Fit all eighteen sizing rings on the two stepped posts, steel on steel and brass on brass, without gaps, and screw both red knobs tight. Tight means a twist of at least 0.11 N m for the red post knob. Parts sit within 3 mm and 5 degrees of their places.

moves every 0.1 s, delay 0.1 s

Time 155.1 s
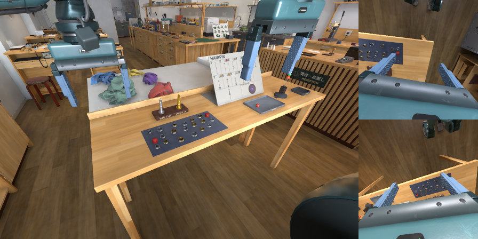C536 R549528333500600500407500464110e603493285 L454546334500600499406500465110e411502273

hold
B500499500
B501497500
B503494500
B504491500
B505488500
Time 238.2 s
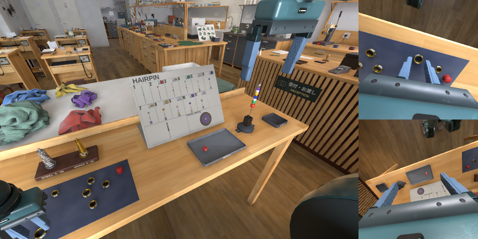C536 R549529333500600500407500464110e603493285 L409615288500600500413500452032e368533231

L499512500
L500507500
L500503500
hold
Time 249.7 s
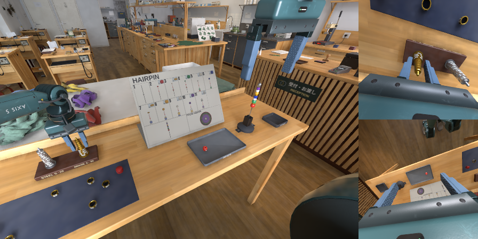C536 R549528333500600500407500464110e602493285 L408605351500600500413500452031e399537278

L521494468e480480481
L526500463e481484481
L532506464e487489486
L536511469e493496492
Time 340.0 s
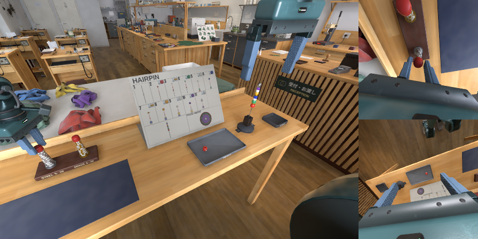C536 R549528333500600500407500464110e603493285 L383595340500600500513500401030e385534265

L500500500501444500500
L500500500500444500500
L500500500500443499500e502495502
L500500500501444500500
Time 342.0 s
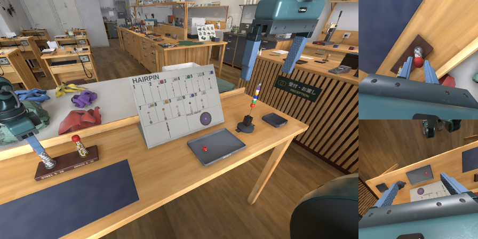C536 R549528333500600500407500464110e602493285 L383595340500600500414500551030e387527266

L500500500500487500500
hold
hold
L500500500500500500482
hold
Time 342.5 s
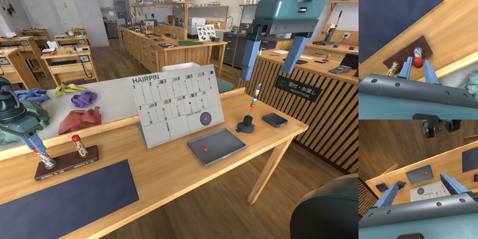C536 R549528333500600500407500464110e603493285 L383595340500600500406500533030e388526266

hold
hold
L500500500500504500500
L500500500500522500500
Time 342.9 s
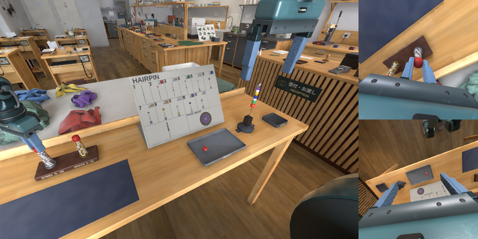C536 R549528333500600500407500464110e603493285 L383595340500600500405500533023e388526266

L500500500500542500500
L500500500500552500500
L500500500500554500500
L500500500500554501500
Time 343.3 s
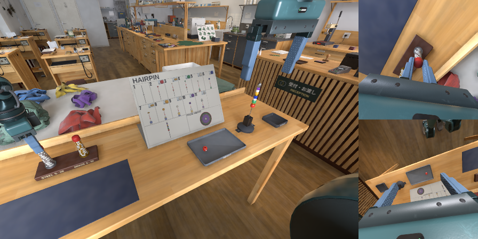C536 R549528333500600500407500464110e603493285 L383595340500600500432500574023e387528266

L500500500500554501500
L501500500500555500500
L501500500500555500500
L501500500499554500500
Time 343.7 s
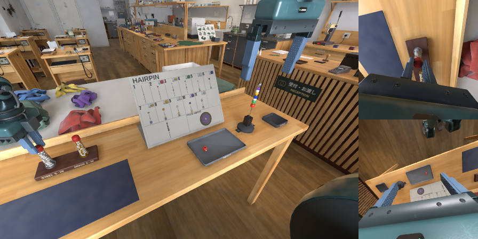C536 R549528333500600500407500464110e603493285 L383595340500600500505500600023e386530265

L501500499499555500500e500501500
L501500499500555500500
L500500499500554501500
L500500499499555501500
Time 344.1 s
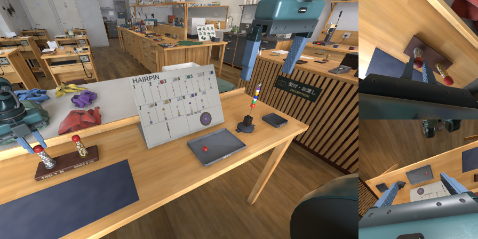C536 R549529333500600500407500464110e603493285 L383595340500600500574500568023e386531265

L500500499499555500500
L500500499499555500500
L500500499499554501500
L500500499500554501500
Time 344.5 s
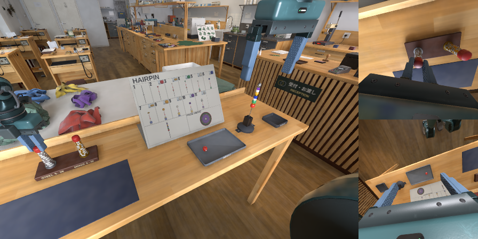C536 R549529333500600500407500464110e603493285 L383595340500600500600500495023e386532265

L500500499500554501500e499500500
L500500499499554500500
L500500499499555501500
L500500499500554501500
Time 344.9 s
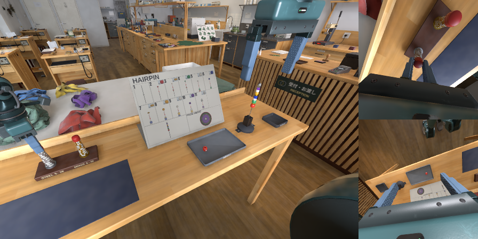C536 R549529333500600500407500464110e603493285 L383595340500600500568500426023e385533265

L500500499500554500500
L500500499499555500500
L500500499499555500500
L500500500500554500500
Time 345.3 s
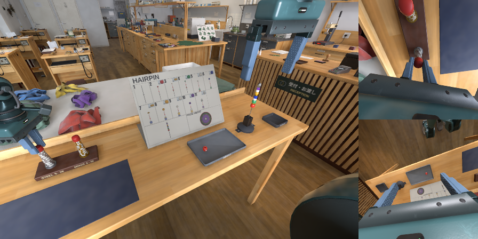C536 R549528333500600500407500464110e603493285 L383595340500600500496500400023e385534265

L500500500500552500500e500499499
L500500500499543501500
L500500500499533501500
L500500500500528500500
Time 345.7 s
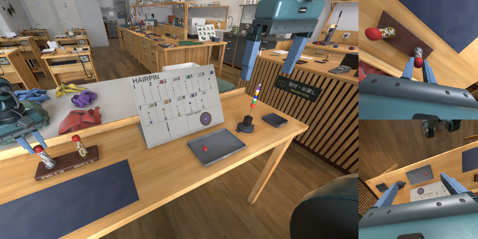C536 R549528333500600500407500464110e603493285 L383595340500600500431500428023e385534265

L500500500500525500500
L500500500500516501500
hold
hold
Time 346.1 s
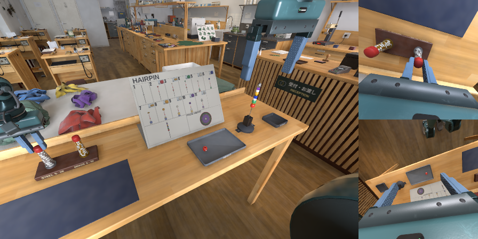C536 R549528333500600500407500464110e603493285 L383595340500600500411500454023e385535265

L500500500500501500522
hold
hold
hold
hold
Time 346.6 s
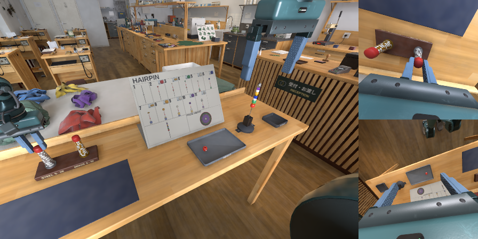C536 R549528333500600500407500464110e602493285 L383595340500600500411501454023e385535265

hold
hold
hold
L500499500500499500500
L500494500500497500500
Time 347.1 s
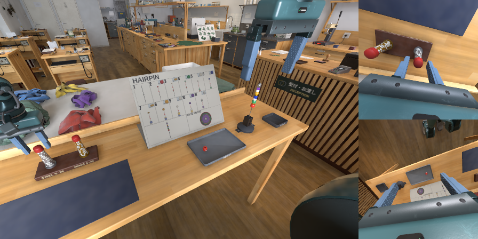C536 R549528333500600500407500464110e603493285 L383595340500600500411500455045e385535265

L500487500500496500500
L500477499500494500500
L502471496499492500500
L508471486500491500500
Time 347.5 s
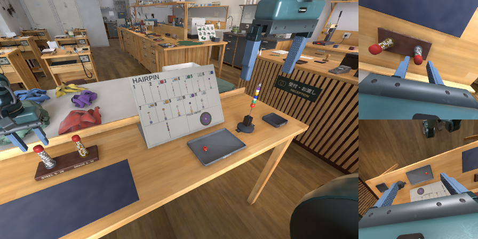C536 R549528333500600500407500464110e603493285 L383590340500600500413500450045e385533264

L516477474500491500500
L520484464500491500500
L522490462500492499500
L520495465500492499500e485493470
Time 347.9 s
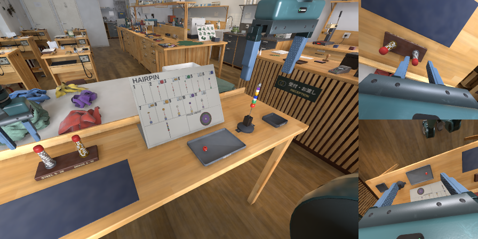C536 R549528333500600500407500464110e603493285 L388580331499600500421500439045e379527256

L517496470499492499500
L513498477499492499500
L509499485499494500500
L505499493500497500500
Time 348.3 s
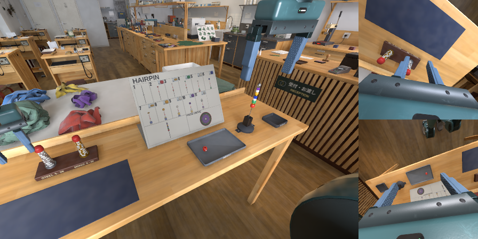C536 R549529333500600500407500464110e603493285 L395578318500600500428500430045e374525245

hold
L500500500
hold
hold
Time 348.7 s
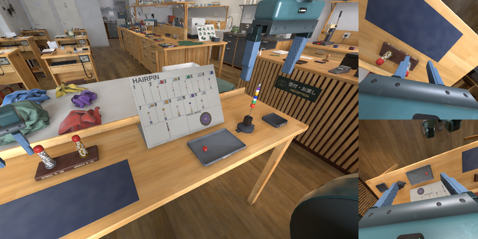C536 R549529333500600500407500464110e603493285 L396578316500600500430500429045e374525244

hold
hold
hold
hold
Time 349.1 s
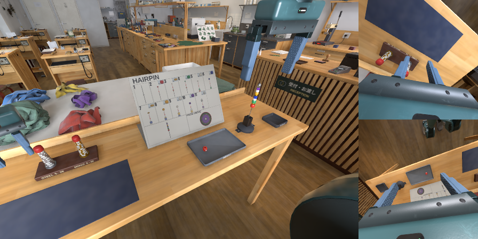C536 R549529333500600500407500464110e603493285 L396578316500600500430500429045e374525244

hold
hold
hold
hold
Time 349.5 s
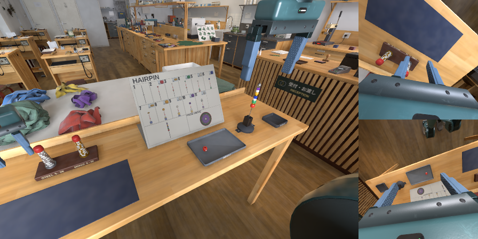C536 R549529333500600500407500464110e603493285 L396578316500600500430500429045e374525244

done
